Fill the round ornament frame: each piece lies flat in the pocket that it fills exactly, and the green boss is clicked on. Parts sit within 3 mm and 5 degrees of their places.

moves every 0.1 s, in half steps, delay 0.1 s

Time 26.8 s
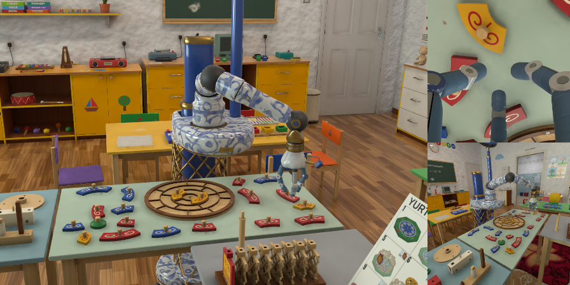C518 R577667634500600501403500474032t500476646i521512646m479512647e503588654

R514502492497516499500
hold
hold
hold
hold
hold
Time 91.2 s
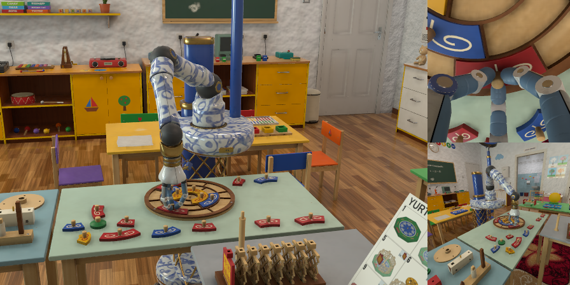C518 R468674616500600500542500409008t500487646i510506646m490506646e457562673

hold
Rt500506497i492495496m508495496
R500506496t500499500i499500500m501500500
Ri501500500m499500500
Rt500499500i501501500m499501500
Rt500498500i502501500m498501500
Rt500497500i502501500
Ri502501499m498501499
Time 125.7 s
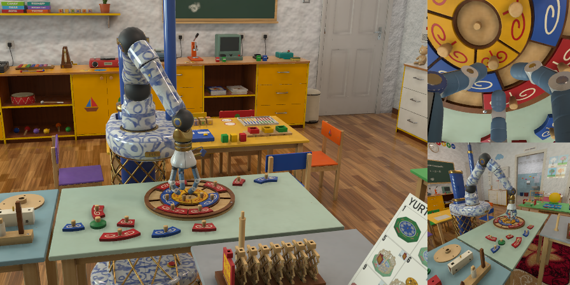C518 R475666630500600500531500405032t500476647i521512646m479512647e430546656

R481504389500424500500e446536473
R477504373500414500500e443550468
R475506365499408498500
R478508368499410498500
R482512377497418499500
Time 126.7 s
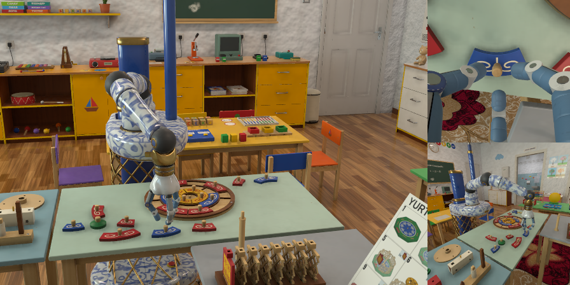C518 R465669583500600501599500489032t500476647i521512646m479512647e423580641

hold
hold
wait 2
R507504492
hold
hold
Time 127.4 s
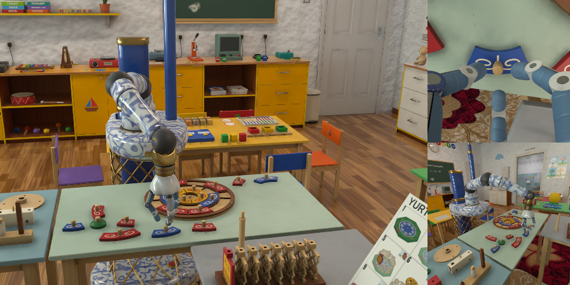C518 R465669582500600500599500488032t500476647i521512646m479512647e423580641

hold
R505512493t500505500i497498500m504498500
R503520494i496498500m504497500
R503528494t500505500i496498500m504497500
R503530494t500505500i496498500m505497500
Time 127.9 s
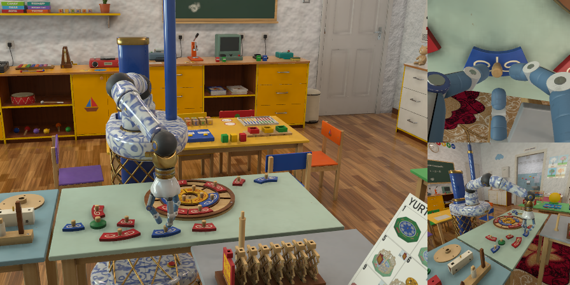C518 R465672582500600500599500488024t500481647i518510646m483510647e423582641

R505526493t500505500i496498500m505498500
R503520494t500505500i496498500m505498500
R503514494t500505500i496497500m505497500
R503510494t500505500i496497500m505497500
Rt500501500i496497500m503498500
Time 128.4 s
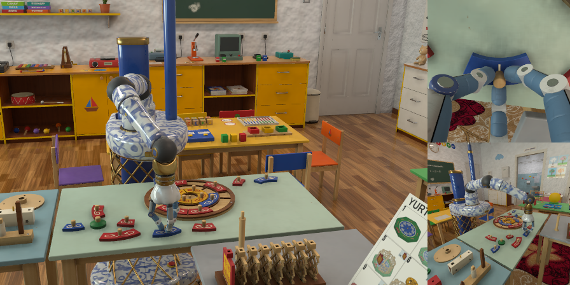C518 R465676582500600500599500488011t500487647i513507647m489507647e424584640

Rt500503499i497498499m504497498
Rt500508496i491495495m510494494
Rt500513493i486492490m516491489
Rt500514493i484491490m517490489
Rt500513493
R505496493
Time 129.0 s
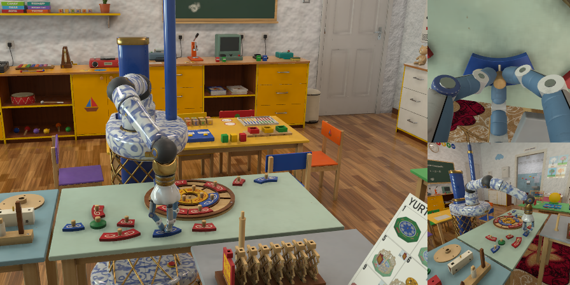C518 R465676583500600500599500488008t500489646i512507646m490506647e424584640

R505482493
R506468499500502500500e471442514
R509456511500504500500e466430517
R515452531500510500500
R524460555500516500500
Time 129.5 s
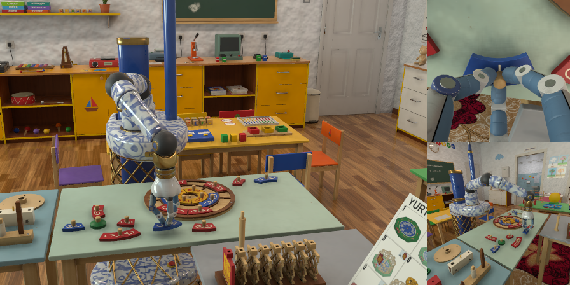C518 R466668585500600500599500486008t500489646i512507646m490506647e421576642

R531476576501522502500
R538492591503526501500
R541500601500528500500e495412540
R542502603497530499500
R537504594492526498500
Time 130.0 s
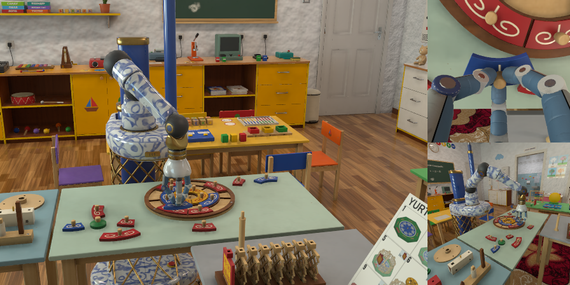C518 R475663609499600498593500464008t500489646i512507646m490506647e422558649

R532508578487522498500
R523514558483516498500
R516526532481510499500
R510532513484504500500
R506528503488502500500
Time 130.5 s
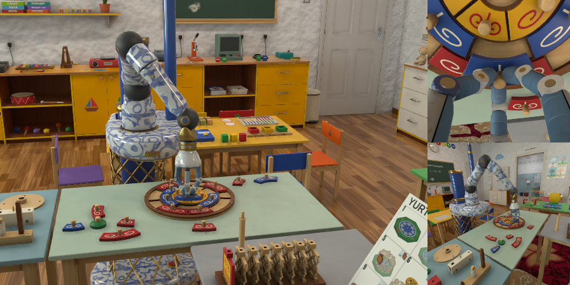C518 R481668625500598482587491451008t500489646i512507646m490506647e434547656

R504518500493500499500
R503510498
hold
hold
hold
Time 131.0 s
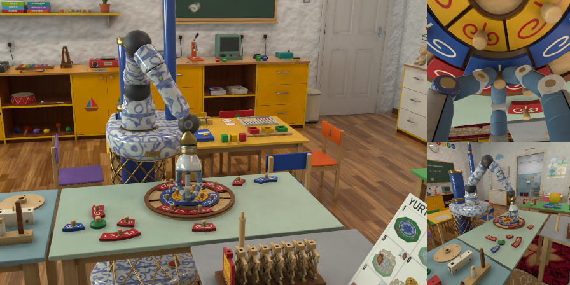C518 R481670625500598478587489451008t500489646i512507646m490506647e437547657

R503502496500502500500
R501504497500506500500
R501508497
R503512498
R503512498
R503508501
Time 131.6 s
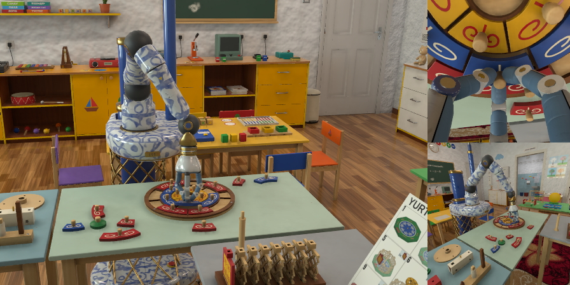C518 R481672625500598478585489449008t500489646i512507646m490506647e438548656

R502506499509500500500
R504506495518500499500
R504510486528500500500
R505514484535500501500e448538472
R504512486525500500500e463522484
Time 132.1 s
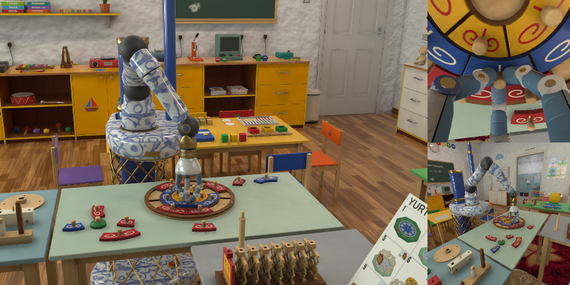C518 R480673625500600497585499447008t500489646i511507646m490506647e429557650

Re484492504
hold
hold
R503496501491500500500
R502486503482500501500
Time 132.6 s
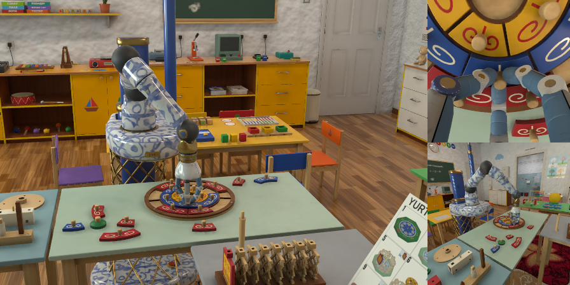C518 R480673624500600501585500447008t500489646i511507646m490506647e428558649

R502482503470500501500t500510495i487492492m514492492
R502486503466500501500
R504492503477500499500i486491492m515492491
Rt500508496i489493494m512493493
hold
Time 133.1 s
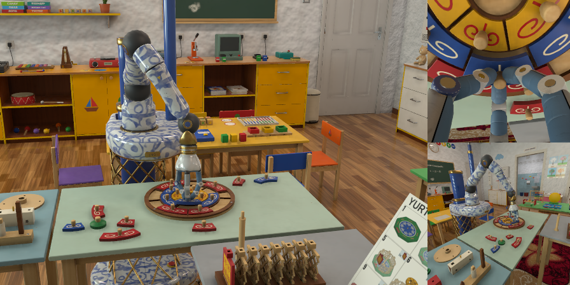C518 R481669626500598478585488449008t500489646i512507646m490506647e437546657

hold
R505502497
hold
R503502498
hold
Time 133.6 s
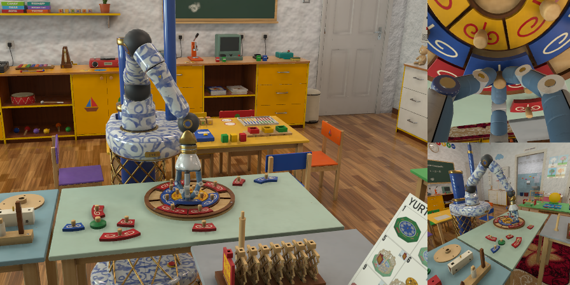C518 R480669625500598478585489448009t500489646i512507646m490506647e437546657

hold
hold
R503512494
R503520494500502500500
R504516495
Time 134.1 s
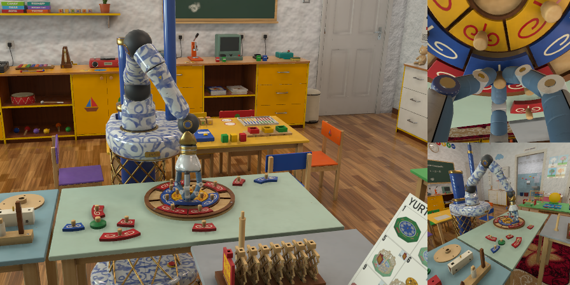C518 R480671625500598479585489448009t500489646i512507646m490506647e437547657

R503508498
R503506498507500501500
R504508495516500500500
R504510486528500500500
R505512484535500501500i488493493
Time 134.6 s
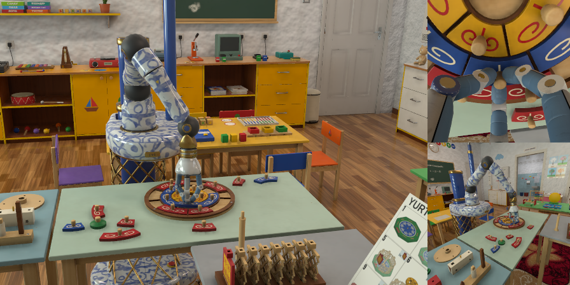C518 R480673625500600493584497446009t500489646i512507646m490506647e433553652

R504512486525500500500t500510495i486493492m514492492
Rt500511494i484492490m515491490
Rt500510495i486492491m514492491
Rt500509496i488493493m512492493
Rt500508496i489494493m511493493
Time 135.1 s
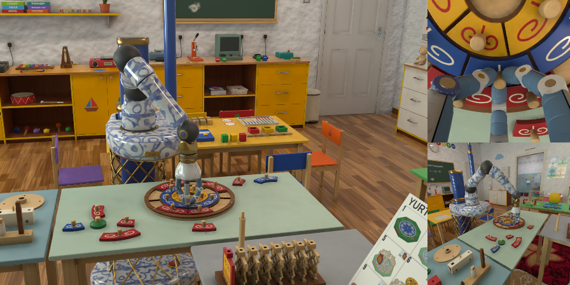C518 R480674624500600501584500446008t500488646i512506646m490506647e429559649

hold
hold
R503502496
hold
hold
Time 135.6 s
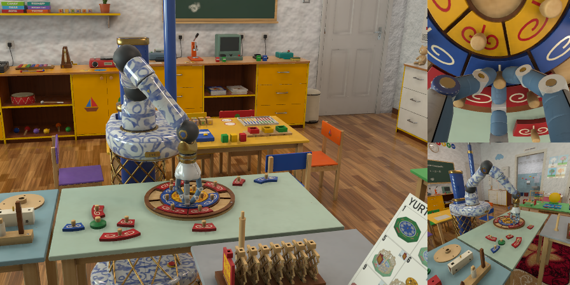C518 R480674624500600500584500446009t500488646i512507646m490506646e429559649

hold
R503504496t500504498i494497497m506497497
R503506496t500501500i499500500m501500500
Rt500499500i501500500m499500500
Rt500498500i501501500m499500500
Rt500498499i501501499m498501499
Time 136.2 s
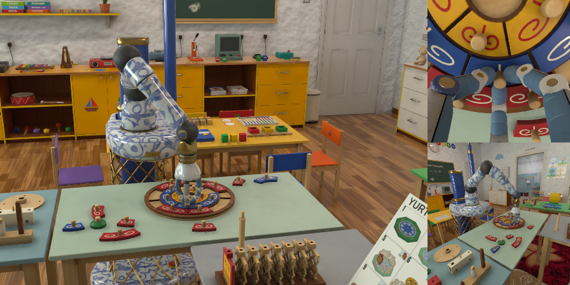C518 R480674624500600500584500446012t500487647i514507646m489507647e429559649

Rt500497499i502501499m498501499
Rt500497500i503501500m497502500
Rt500498500i501501500m498501500
R503492498t500494500i506503500m494503500
R503478498t500492500i506504501m493504500
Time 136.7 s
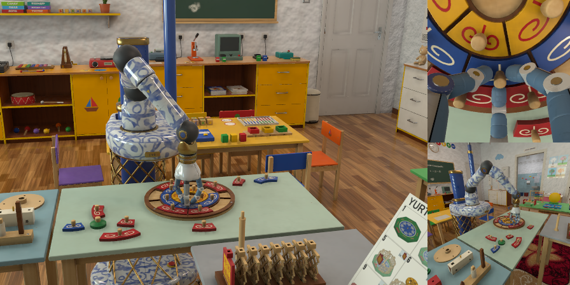C518 R480673624500600500584500446023t500481646i518510646m484510646e429558649

R500468496500502500500i504503501e480456522
R493466492500508500500
R475476484500524500500
R452490476500544500500
R430500468500564500500
